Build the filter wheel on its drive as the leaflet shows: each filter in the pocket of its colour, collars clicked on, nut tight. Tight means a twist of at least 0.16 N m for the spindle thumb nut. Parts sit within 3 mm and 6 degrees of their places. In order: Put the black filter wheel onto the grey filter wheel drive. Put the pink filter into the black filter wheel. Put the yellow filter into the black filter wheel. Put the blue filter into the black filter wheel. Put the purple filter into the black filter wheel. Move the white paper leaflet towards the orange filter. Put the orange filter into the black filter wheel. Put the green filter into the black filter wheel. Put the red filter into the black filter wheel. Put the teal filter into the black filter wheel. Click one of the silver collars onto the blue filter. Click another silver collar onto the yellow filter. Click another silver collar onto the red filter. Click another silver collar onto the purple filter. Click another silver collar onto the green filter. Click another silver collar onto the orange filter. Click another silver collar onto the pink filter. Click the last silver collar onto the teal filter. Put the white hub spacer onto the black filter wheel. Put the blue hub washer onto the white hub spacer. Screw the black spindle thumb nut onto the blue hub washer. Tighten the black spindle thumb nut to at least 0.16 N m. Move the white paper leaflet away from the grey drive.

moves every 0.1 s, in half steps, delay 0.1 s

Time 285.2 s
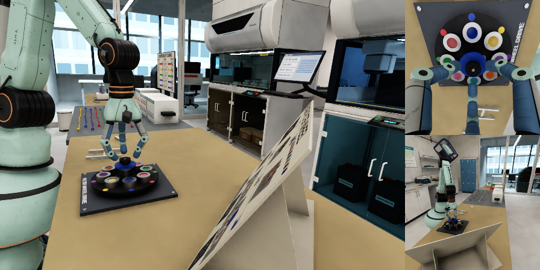C516 R449556400500600500400500510045t500470647i527516646m474515647e387443433

R541452499500450500500
R542462497499438502500
R537470498499434502500
R534476498500434500500
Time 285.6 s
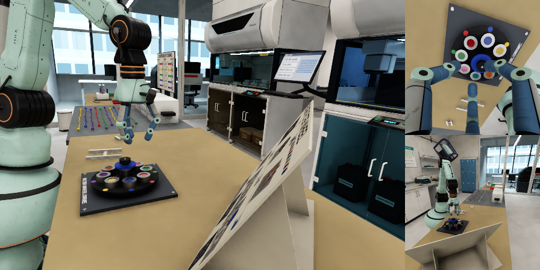C516 R458545400500600499403500475044t500470647i526515646m474515647e387443433

R534476498500434500500
R535474499500434500500
R535476499500434500500
R535476499500434500500
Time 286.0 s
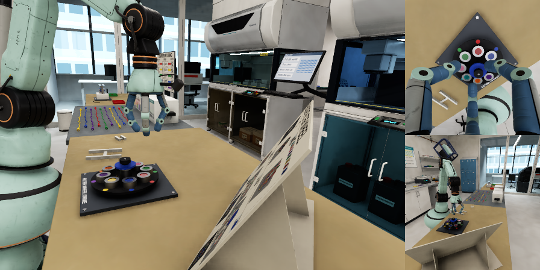C516 R465540399500600499427499431044t500470647i526515646m474515647e391444431

R537476498500432500500
R537476498500434500500
R534476498500434500500
R534476498500434500500
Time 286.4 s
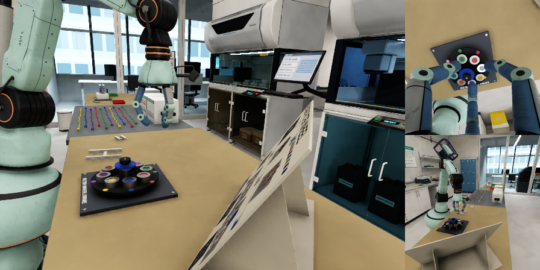C516 R473534399500600499470499405044t500470647i526515646m474515647e396445430

R535476499500434500500
R535478499500434500500
R537478498500434500500
R534476498500434500500
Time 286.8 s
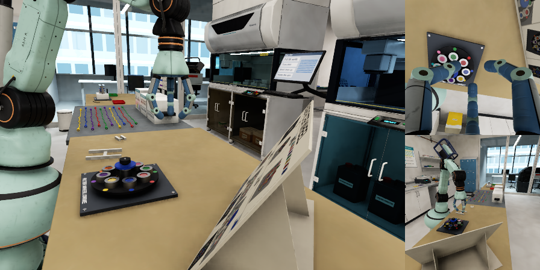C516 R481529399500600499520499402044t500470647i526515646m474515647e401447428

R535476499500434500500
R535476499500434500500
R537476498500434500500
R534478498500434500500
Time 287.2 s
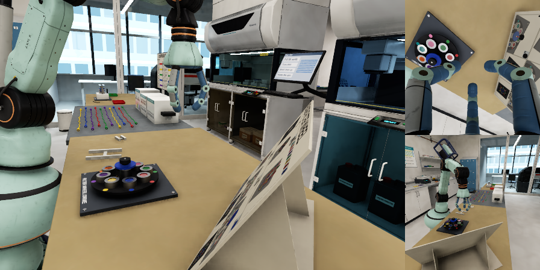C516 R489523398500600500565500424044t500470647i526515646m474515647e407449426

R534478498500434500500
R535476499500434500500
R537476498500434500500
R537476498500434500500
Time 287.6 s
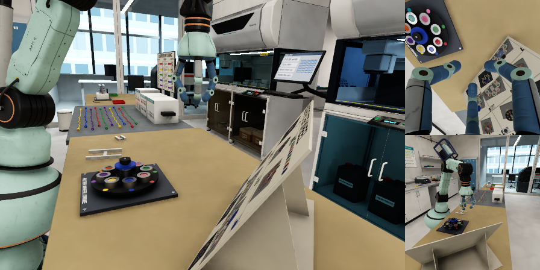C516 R496518398500600500594500466044t500470647i526515646m474515647e414452424

R534478498500434500500
R534476498500434500500
R537476498501434498500
R544472499501436498500
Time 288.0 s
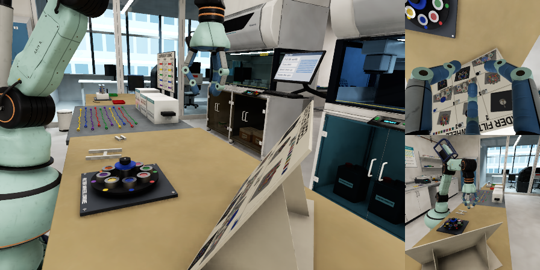C516 R504513397499600500599501516044t500470647i526515646m474515647e421457422

R548468497498442499500
R544472499498460499500
R535478499500480500500
R521488500
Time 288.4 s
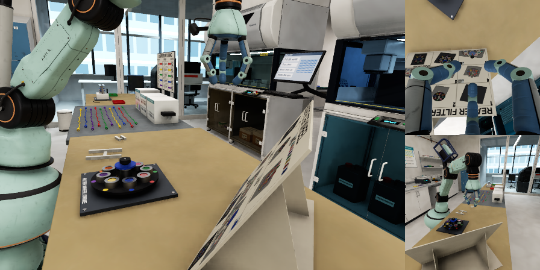C516 R514506397500600500584500555044t500470647i526515646m474515647e432466417

R508496499
R500498500500500500500
hold
hold
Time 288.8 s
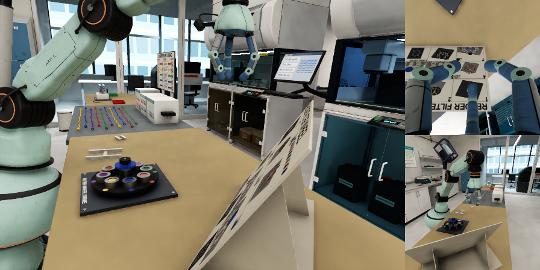C516 R517504397500600500582500557044t500470647i526515646m474515647e437472416

B500498500
B498494500
B497489500
B496483499
